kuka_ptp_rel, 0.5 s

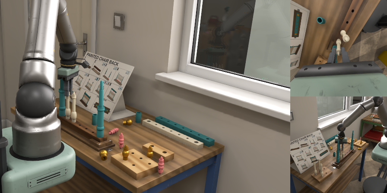R joints -53 30 -8 104 6 46 101, 390 370 165, 0 0 -100, -86 -50 0, 17. Torso joints 492. Base. Camera -441 -921 657, 68 66 -31, 71 -70 7

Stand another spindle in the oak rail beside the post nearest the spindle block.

PTP_REL {A1 -0.01, A2 0.05, A3 0.00, A4 0.00, A5 0.01, A6 -0.04, A7 0.00}
GRIP(32.3)
